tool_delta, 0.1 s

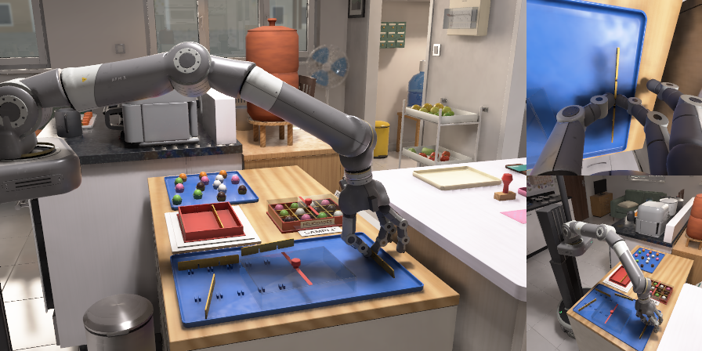R 250 503 1072, 20 98 5, 95 -20 25, 0, tips 0 -10 175, 30 63 178, 0 11 176, -30 63 178. Base. Camera 535, 0 29 96, 100 1 0

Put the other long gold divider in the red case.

R518486469501500499500t500509496i500501500m500489495r500501500 B500500500
